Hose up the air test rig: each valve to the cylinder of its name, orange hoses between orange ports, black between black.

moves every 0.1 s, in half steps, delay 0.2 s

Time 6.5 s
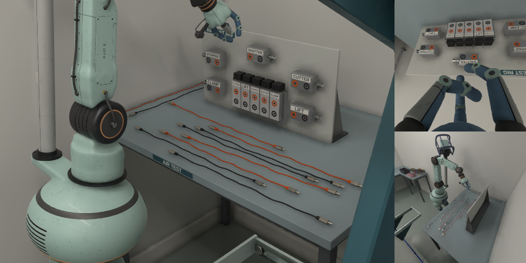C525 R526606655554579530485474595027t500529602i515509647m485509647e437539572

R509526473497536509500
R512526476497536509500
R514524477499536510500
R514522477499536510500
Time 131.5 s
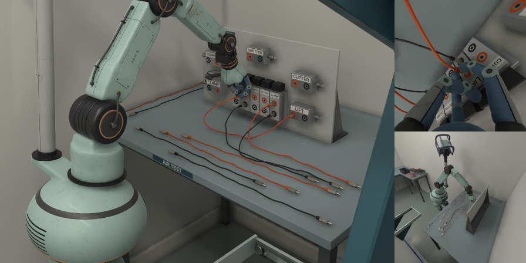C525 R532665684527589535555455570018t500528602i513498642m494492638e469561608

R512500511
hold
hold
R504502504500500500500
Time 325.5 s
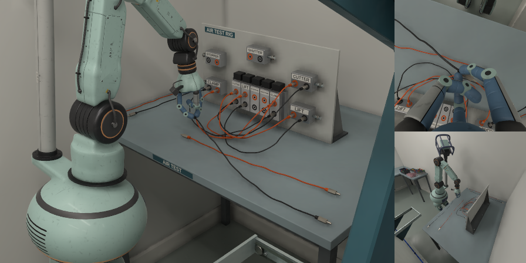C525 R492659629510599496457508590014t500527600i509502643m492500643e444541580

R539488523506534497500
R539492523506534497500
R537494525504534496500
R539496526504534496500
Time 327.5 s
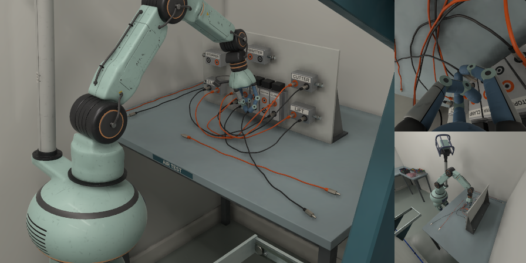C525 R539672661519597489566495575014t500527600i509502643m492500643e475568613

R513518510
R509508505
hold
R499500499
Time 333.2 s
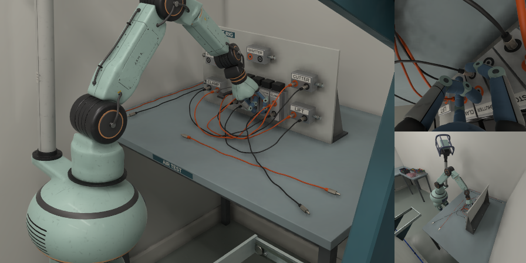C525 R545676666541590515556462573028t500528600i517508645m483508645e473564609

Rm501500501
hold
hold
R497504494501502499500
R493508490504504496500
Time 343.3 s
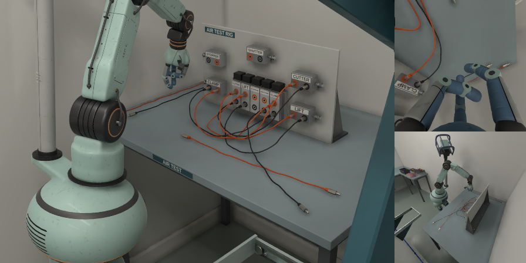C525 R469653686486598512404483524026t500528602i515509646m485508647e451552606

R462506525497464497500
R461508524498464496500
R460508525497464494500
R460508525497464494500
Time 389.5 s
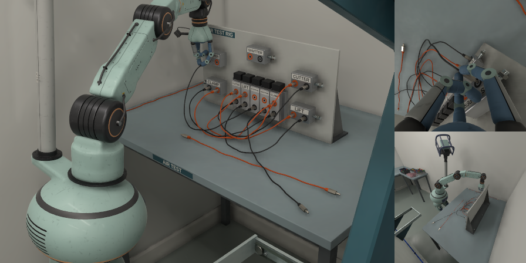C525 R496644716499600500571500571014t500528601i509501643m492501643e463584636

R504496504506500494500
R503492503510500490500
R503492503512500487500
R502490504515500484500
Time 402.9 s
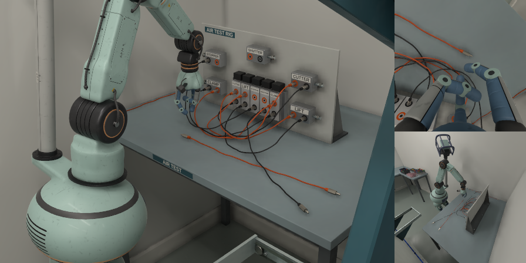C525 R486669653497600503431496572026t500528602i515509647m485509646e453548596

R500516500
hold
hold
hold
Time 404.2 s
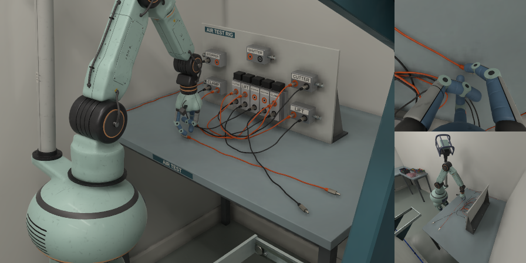C525 R485687650498600502426497567026t500528602i515509647m485509646e459554605

R500508500
hold
hold
Ri497498499m506496500
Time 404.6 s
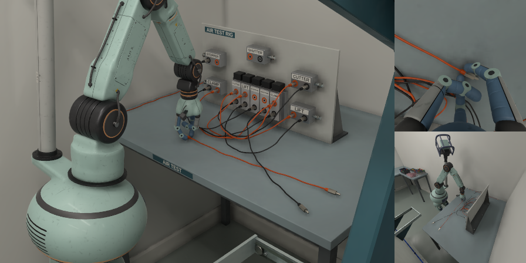C525 R485689650498600502426497567026t500528602i515508647m485509646e460555606

Ri488493493m511493494
Ri488493493m512493493
Ri488494493m512493493
Ri487495492m512495492
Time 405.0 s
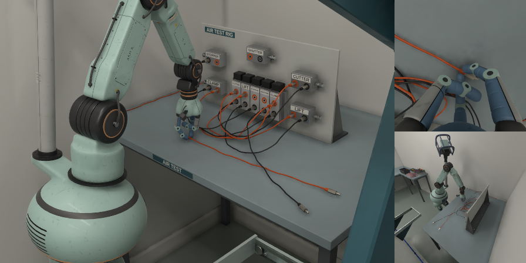C525 R485689650498600502426497567016t500528602i510504644m491503644e460555606

Ri487497492m513497492
Ri488498493
Rt500499497m513500493
hold
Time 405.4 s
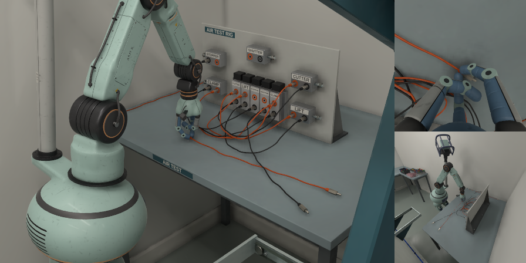C525 R485689650498600502426497567015t500528602i509502643m491500643e460555606

hold
hold
R499502501494500494500
R497504503487500488500
R496504504485500483500
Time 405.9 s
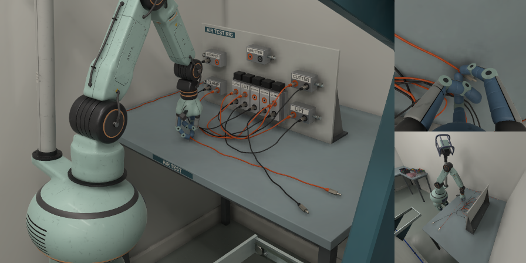C525 R485690650499600501426499567014t500527599i509502643m492501643e460556607

R497502503485500483500
R499500501491500489500
R499498501
R500488500
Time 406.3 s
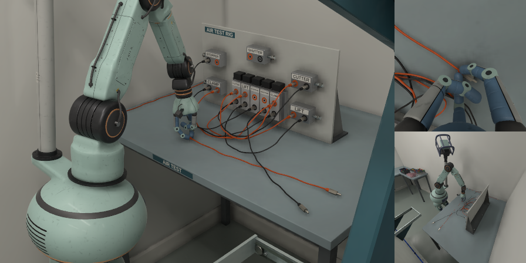C525 R485690650510599491427513566014t500527600i509502642m492500642e458557610

R501478499
R500470500
R500466500
R500462500
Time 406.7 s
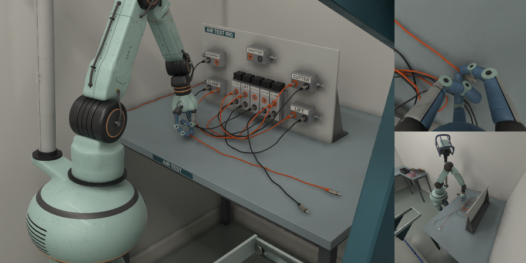C525 R485685650510599491427514567014t500527599i509502642m492500642e456555608

R500464500
R500478500
R500492500
hold
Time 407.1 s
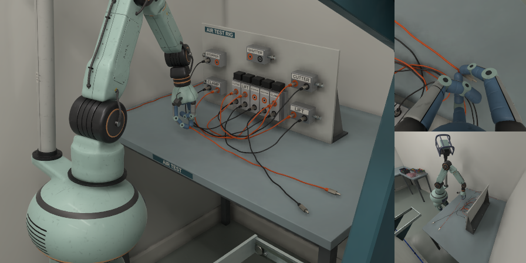C525 R485679650510599491427514567014t500527599i509502642m492500642e454551603

hold
R506476500501512501500
R513452498503526503500
R521448495503532503500
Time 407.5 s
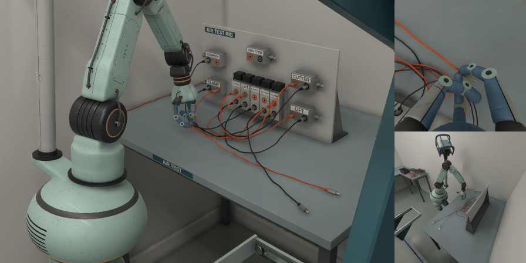C525 R485676650510599491429513569014t500527600i509502642m492500642e453551602

R528454497503534503500
R535458498503538503500
R537466496503536503500
R537472496503536503500
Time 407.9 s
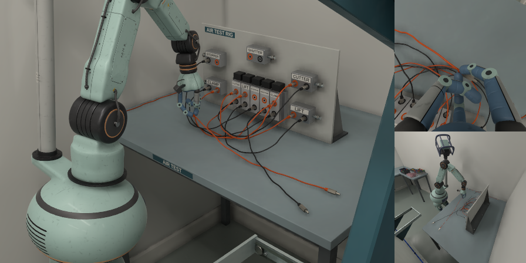C525 R491666649505600492449510586014t500527599i509502642m492500643e453548597

R538476498504536501500
R537480499504534501500
R537482499504536501500
R540484499506536500500
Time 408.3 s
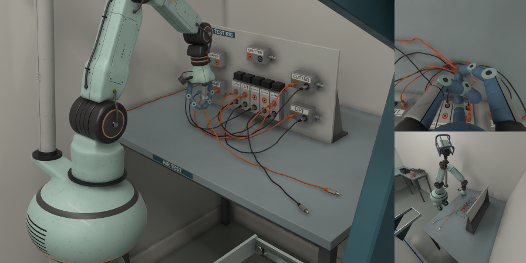C525 R499660649502600494474506596014t500527600i509502642m492500643e455549596

R540486502506536500500
R540490502506536500500
R541492503504536498500
R540494505504534498500
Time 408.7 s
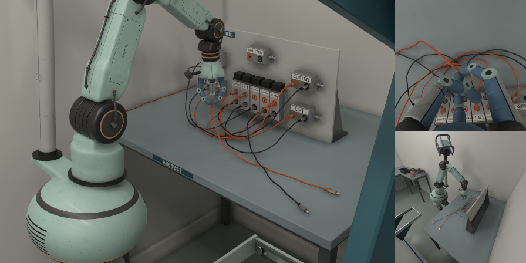C525 R508657649500600498502502600014t500527599i509502642m492500643e458550596

R541496506504536498500
R543498508504536498500
R544500509506536497500
R546504510506536497500
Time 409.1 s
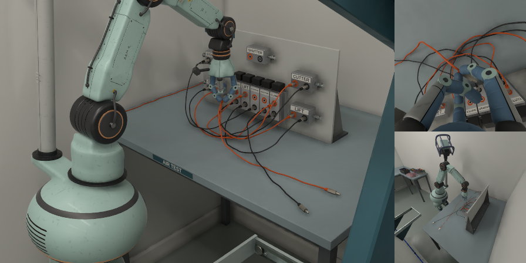C525 R517656651500600501529499596014t500527599i509502642m492500643e462552597

R547506512506536497500
R548512516506536497500
R550516520503534497500
R553520526503526497500
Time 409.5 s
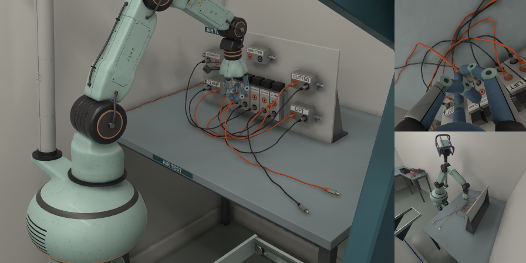C525 R527658654503600504555495584014t500527600i509502642m492500643e468556600

R553526529503518497500
R544526526
R533524523501502499500
R523520519
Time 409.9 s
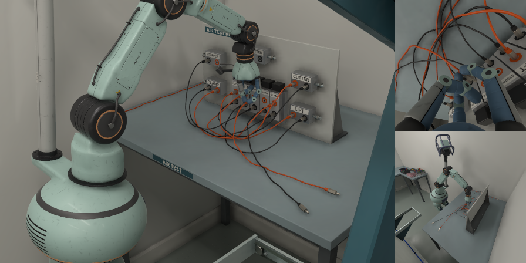C525 R538663660505600505566493575014t500527599i509502642m492500643e476564605

R514516514
hold
R501502501
hold
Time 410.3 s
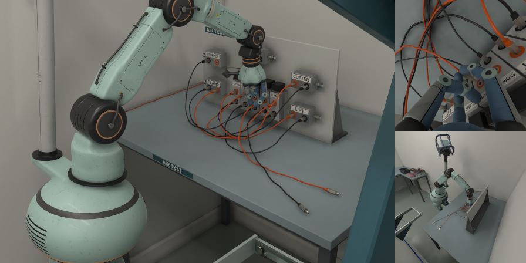C525 R542666663505600505566493575014t500527600i509502642m492500643e479568608

hold
R504500507499502501500
R510500512499504501500
R510502510
R509504505t500501501
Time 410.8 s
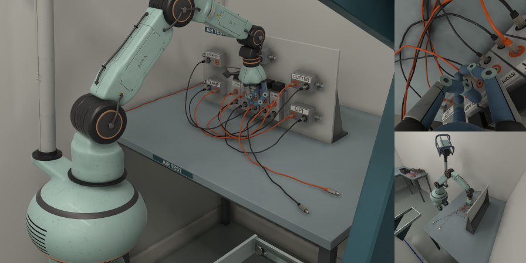C525 R543666664504600505567494574014t500527599i509502642m492500643e480569609

R507506501t500501502
R507506501
R507506501
R507506501
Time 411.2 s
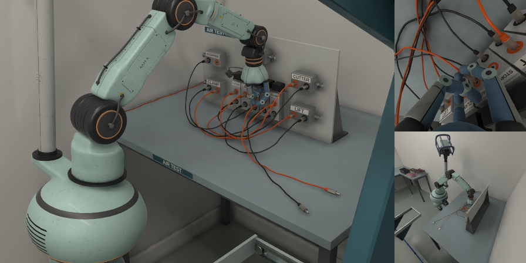C525 R545667665504600505567494574015t500528601i509502642m492500643e481571610

R507504501
R507502504
R506498506501502499500
R503496506504502498500
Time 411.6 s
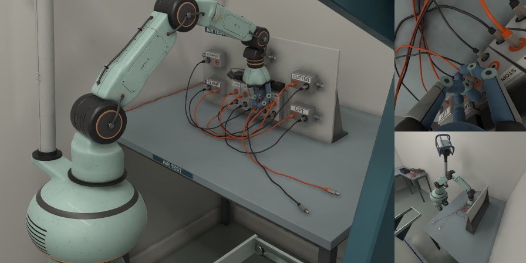C525 R546668665504600505567494574015t500528601i509501642m492500642e482573611

R503494506508500494500
R504492504510500490500
R503490503511500488500
R503488503512500487500
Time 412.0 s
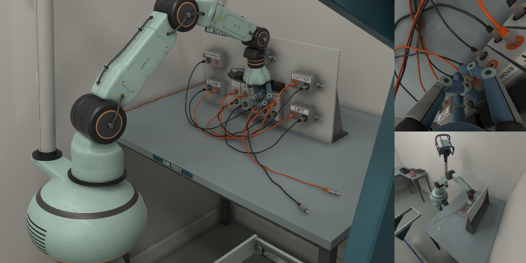C525 R546668666507599508568489573015t500528601i510499642m492499642e481570609

R503490503514500488500
R502490504512500490500
R503492503507500493500
hold
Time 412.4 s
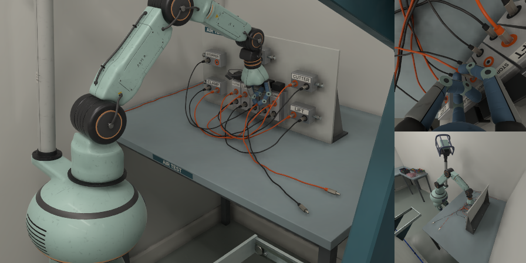C525 R546666666515597517566477571015t500528601i510498642m492498642e477565606

hold
R503498503
R503498503501500499500
R503498503507500493500
R503498503514500488500
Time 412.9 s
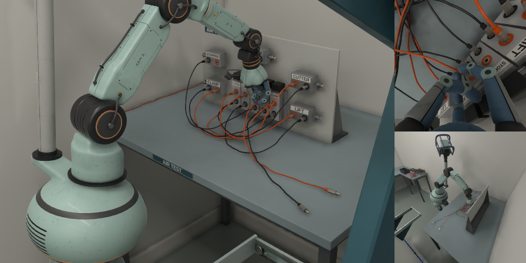C525 R546665666517597519566475571015t500528601i510499642m492498642e477565606

R504498504517500485500
R507500504515500484500
R510498507512500487500
R512498508510500490500t500500499
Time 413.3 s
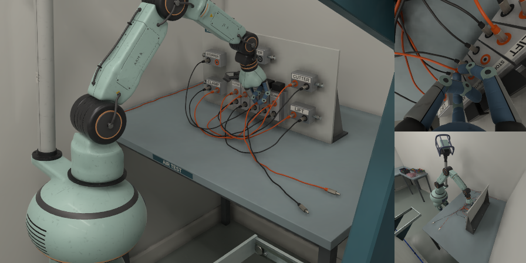C525 R547665667525593527563463568016t500528601i510497641m491496641e474561603

R510496510507500493500t500499498
R512494511i488505496
R512496511503500497500i490506497m512507496
Ri490507498m510507498
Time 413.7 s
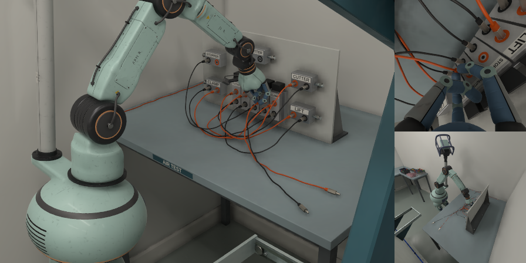C525 R548665667530590532561456566017t500528600i510495640m492494640e474560602

Rt500501501m509508498
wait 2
R504498504501500499500
R501500501500500500500
R497500497499500501500
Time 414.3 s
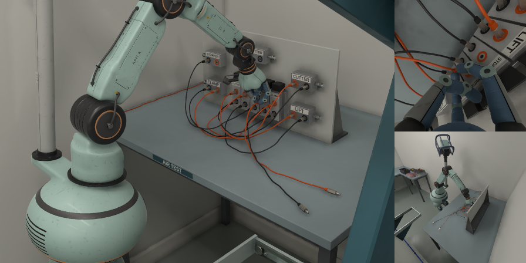C525 R548665668530590532561456566018t500528601i510494640m491493640e474560602

R496500496499500501500
R494500494497500503500
R493500493497500503500
R494500494
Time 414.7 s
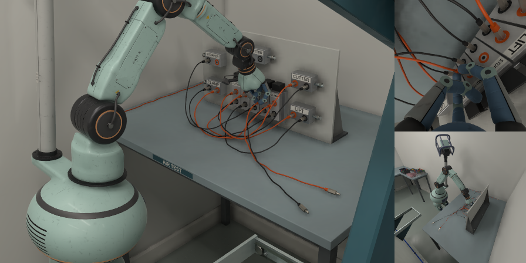C525 R547666666528591531562458566016t500528600i510499642m491499642e473560602

hold
hold
hold
Rt500500502i504503499m496503499
